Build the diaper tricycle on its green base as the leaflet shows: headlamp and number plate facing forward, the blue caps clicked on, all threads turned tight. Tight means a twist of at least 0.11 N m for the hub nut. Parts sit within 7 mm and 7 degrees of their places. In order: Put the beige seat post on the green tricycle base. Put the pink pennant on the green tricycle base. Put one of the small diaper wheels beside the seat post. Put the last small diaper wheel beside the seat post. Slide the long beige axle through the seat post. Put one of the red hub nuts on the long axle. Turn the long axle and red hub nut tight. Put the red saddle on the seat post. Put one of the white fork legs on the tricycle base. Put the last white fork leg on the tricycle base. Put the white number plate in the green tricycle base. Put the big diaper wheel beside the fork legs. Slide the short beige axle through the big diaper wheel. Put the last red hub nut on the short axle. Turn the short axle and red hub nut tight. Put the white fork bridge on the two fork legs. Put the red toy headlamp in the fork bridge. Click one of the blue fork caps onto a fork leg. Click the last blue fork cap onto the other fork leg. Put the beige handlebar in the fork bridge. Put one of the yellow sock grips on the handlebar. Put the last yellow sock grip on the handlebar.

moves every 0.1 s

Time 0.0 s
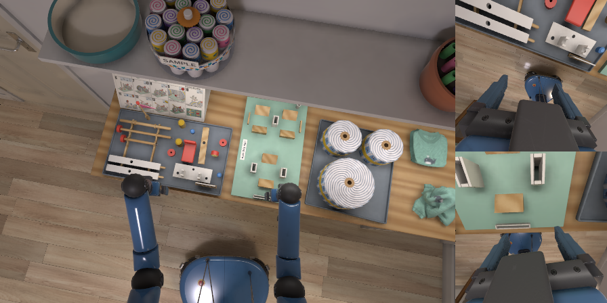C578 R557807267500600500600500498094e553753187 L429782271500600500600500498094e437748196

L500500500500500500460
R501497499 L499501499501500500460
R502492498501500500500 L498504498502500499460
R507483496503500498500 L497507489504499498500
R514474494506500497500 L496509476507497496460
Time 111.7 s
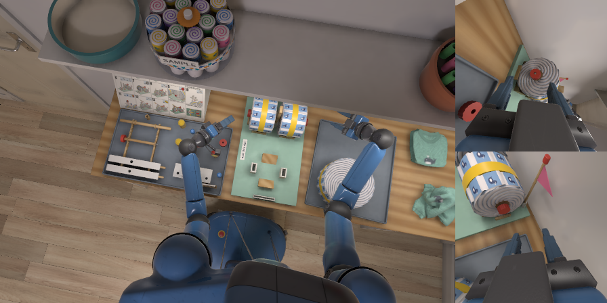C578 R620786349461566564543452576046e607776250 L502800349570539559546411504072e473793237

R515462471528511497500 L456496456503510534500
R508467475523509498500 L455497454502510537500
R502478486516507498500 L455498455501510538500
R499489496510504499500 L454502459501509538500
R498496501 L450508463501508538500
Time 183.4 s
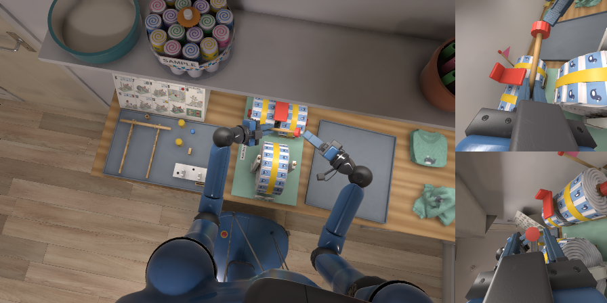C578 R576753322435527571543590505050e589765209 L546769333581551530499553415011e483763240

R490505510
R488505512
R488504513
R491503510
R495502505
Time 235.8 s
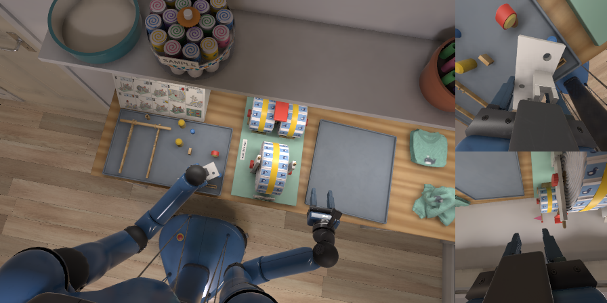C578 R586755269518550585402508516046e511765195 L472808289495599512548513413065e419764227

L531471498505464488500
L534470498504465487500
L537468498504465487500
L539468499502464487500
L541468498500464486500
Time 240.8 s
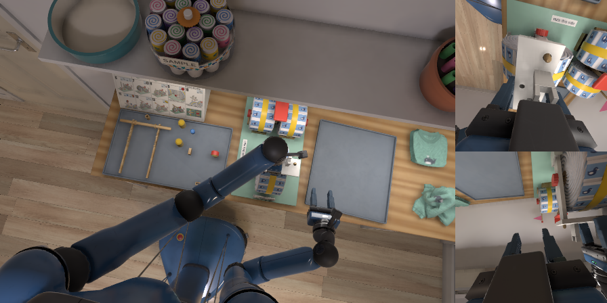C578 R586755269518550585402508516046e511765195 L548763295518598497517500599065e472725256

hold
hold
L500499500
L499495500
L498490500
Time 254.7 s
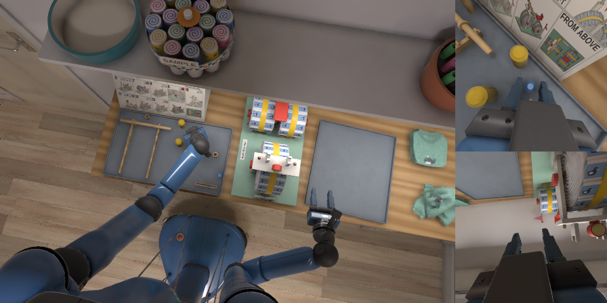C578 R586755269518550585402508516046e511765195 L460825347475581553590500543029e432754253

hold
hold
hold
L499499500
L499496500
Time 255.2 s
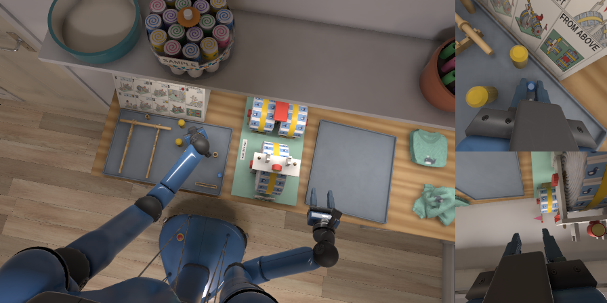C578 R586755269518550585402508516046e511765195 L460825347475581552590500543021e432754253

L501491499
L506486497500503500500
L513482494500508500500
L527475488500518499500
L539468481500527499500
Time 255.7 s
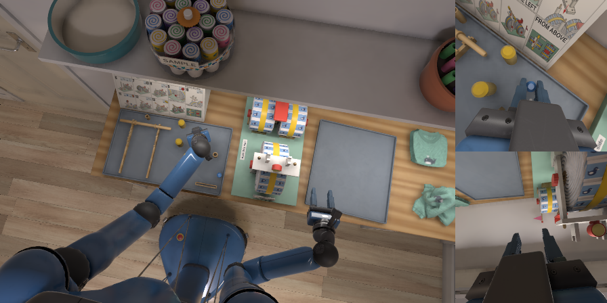C578 R586755269518550585402508516046e511765195 L467816345483582555595499530021e430756248

L543460477501533499500
L544455477501537498500
L542452477501538498500
L540449476501539499500
L539448476501539499500
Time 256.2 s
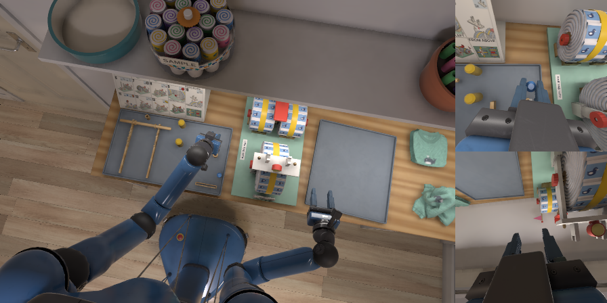C578 R586755269518550585402508516046e511765195 L492789330528580552590497456021e426760239

L539448476501539499500
L538448475501538500500
L538449473501538501500
L540452471501538502500
L541455470500537502500
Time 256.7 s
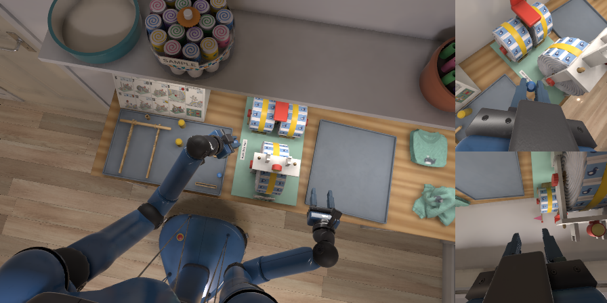C578 R586755269518550585402508516046e511765195 L513762315555580524540500408021e434755248

L543462468499535502500
L544470468499532502500
L537482473500524502500
L527493480500515501500
L517501487500509500500
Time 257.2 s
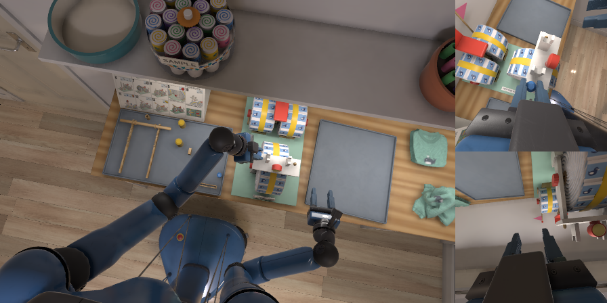C578 R587755269518550585402508516046e511765195 L531751302557582498497500400021e449745256

L508505493
L502504498500501499500
L500501500
hold
hold
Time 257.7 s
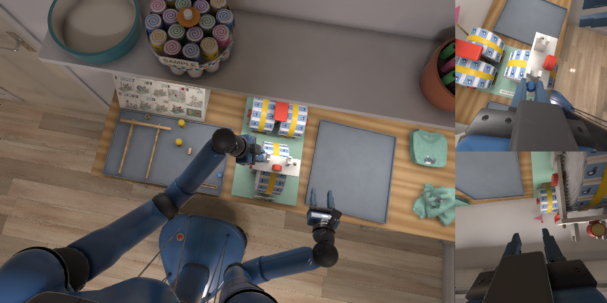C578 R586755269518550585402508516046e511765195 L533753300557582496493500400021e449745255

hold
hold
L499502501
L498504501499500500500
L498506501
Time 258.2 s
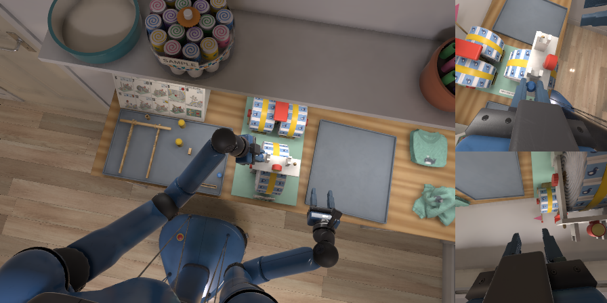C578 R586755269518550585402508516046e511765195 L533754301557582496493500400021e449745255

L499507501
L499508500
L500508499
L500506499
L500504500
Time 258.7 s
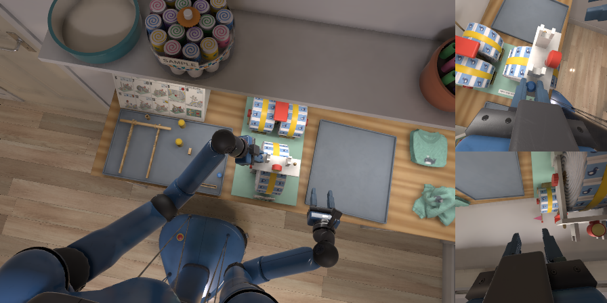C578 R586755269518550585402508516046e511765195 L533758301557582496493499400021e448746254

hold
hold
hold
L500501500500500500510
L500501500500500500508
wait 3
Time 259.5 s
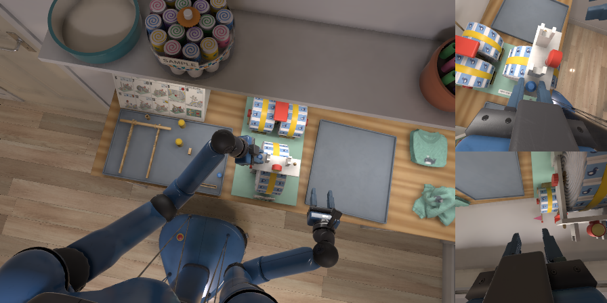C578 R586755269518550585402508516046e511765195 L533758301558582495493499400029e448746254

hold
L500498499
L501494499
L503490499
L504488500
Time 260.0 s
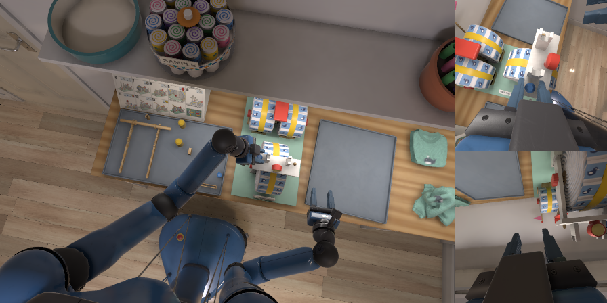C578 R586755269518550585402508516046e511765195 L534755301558582496493500400029e449746255

L503489500
L502493500
hold
hold
L499499500500500500471
hold
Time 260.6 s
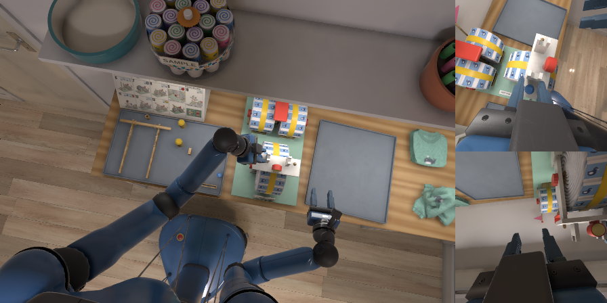C578 R586755269518550585402508516046e511765195 L534753301557582496493500400029e450744256

hold
hold
hold
hold
L500500499
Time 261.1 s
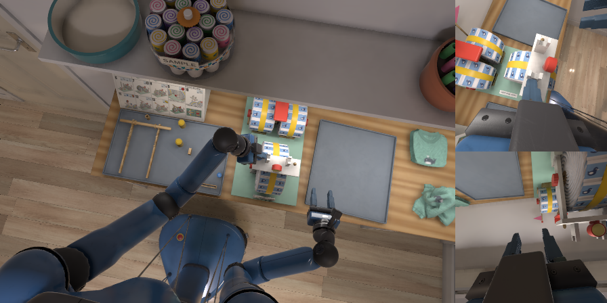C578 R586755269518550585402508516046e511765195 L534753301557582496493500400000e450744256

L500502499
L500505500
L500506500
L499508500
L500511500
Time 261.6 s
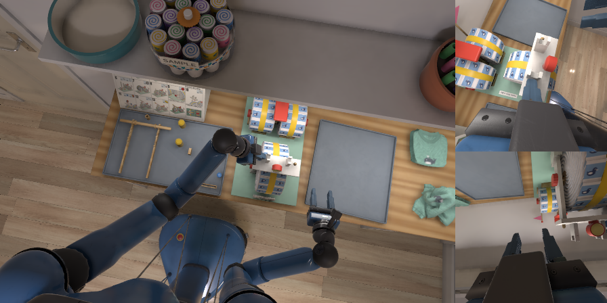C578 R586755269518550585402508516046e511765195 L534754301558581496493500400000e449745255

L500513500
hold
hold
hold
L501503501
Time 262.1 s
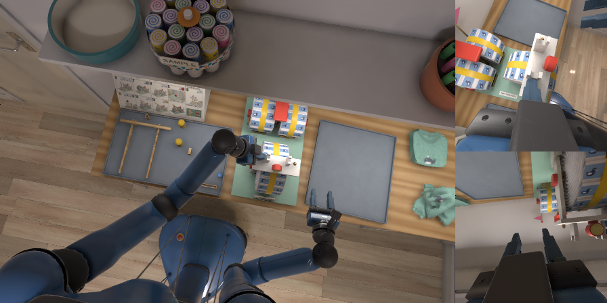C578 R586755269518550585402508516046e511765195 L534754300559581496493500400000e449745255

L500494501500500501500
L501485501
L499480500
L490487495502501502500
L479497491504501504529
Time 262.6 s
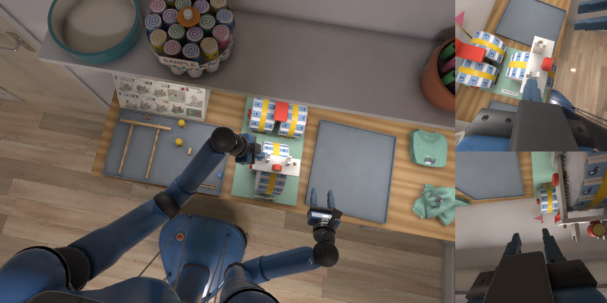C578 R587755269518550585402508516046e511765195 L532748300557582498492502400000e450744256

L468512490506501506500
L459527492508502507500
L452537495509502507500
L450541496508502508500
L450542496506502509500
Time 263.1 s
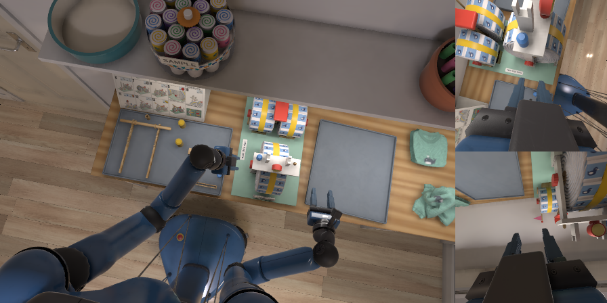C578 R586755269518550585402508516046e511765195 L508765296545589508488515402029e436756245

L451543497504501509500
L452544496502501510500
L453545496500501512500
L454547496499500513500
L456548496498499514500
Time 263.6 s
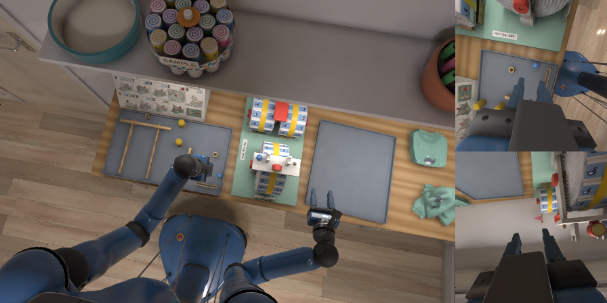C578 R586755269518550585402508516046e511765195 L482790294526596509483514402029e421763232

L462545497496499514500
L470540499496500513500
L481531501496500511500
L491522502497500508500
L498511502
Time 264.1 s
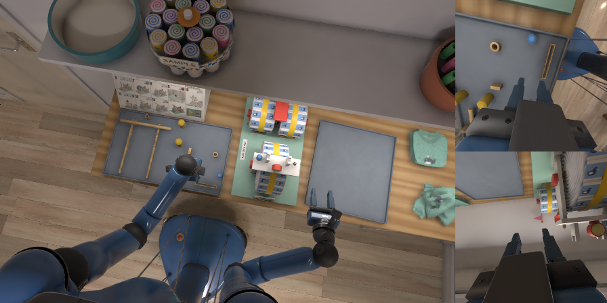C578 R586755269518550585402508516046e511765195 L470807294507600502482503402029e418764230

hold
hold
hold
B500496500
B501486500
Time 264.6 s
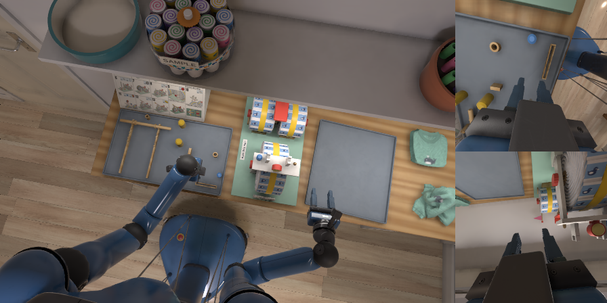C578 R587755269518550585402508516046e511765195 L471807294507600502482504402029e419764230

B501473500
B501465500
B501464500
B501471500
B500484500
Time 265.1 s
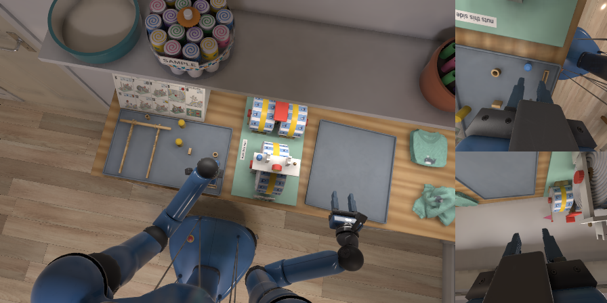C578 R607756266517550585402507516046e528765193 L490807291506600503482504402029e435764227

hold
R488495502500500499500
hold
R498499500
L504500499500500501500
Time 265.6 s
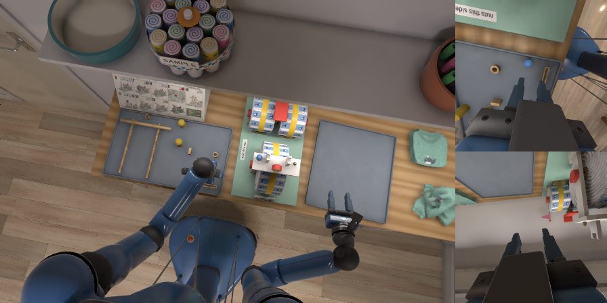C578 R602755267518550585402508516046e528765193 L486807291507600502482504402029e435764227

hold
hold
hold
hold
L497500501 B500500500
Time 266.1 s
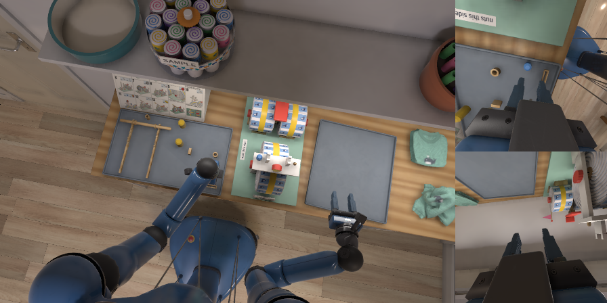C578 R604755267517550585402507516046e529765192 L488808291506600502482503402029e436764227

L501501502500500501500
L506503503499500502500
L510511504499500503500
L511518506499500504500
L507518505499500503500
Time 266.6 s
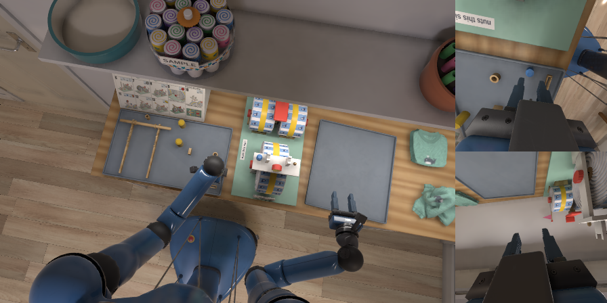C578 R605756266517550585402507516046e529765192 L492813293501600501482501402029e439762231

L504514504
L501508502500500500500
L500502500
L500500499500500500500
hold
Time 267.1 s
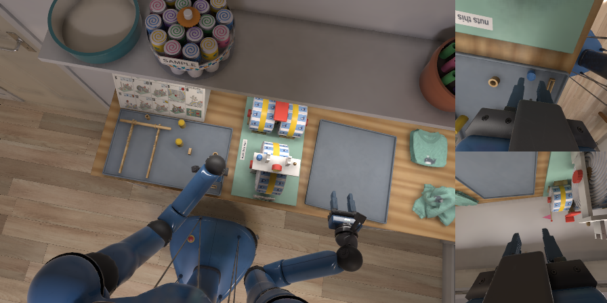C578 R604755266518550585402507516046e529765192 L492816294501600500482500402029e441762232

hold
hold
hold
hold
hold
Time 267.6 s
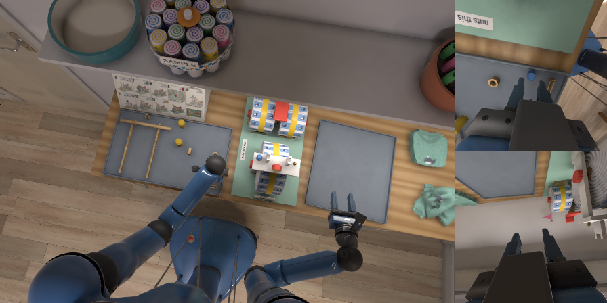C578 R604755266518550585402507516046e529765192 L492816294501600500482500402029e441762232

hold
L500500501
hold
hold
hold
L501507499
